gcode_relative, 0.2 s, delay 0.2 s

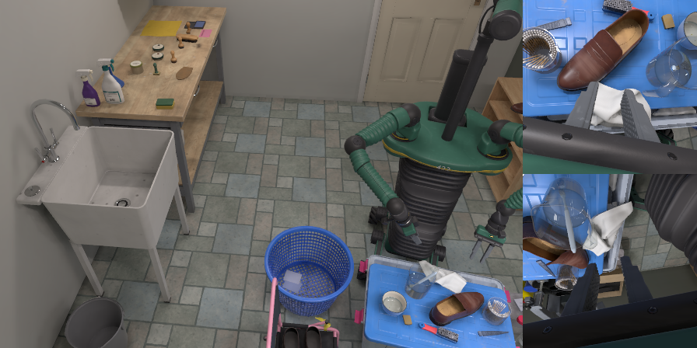R 453 -43 734, -19 51 -84, -94 -35 0, 30. L 438 226 682, 40 -14 -91, -17 -98 7, 32. Base. Camera 1723 -317 2215, -68 -24 -70, -33 94 -1

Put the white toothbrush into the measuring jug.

M2
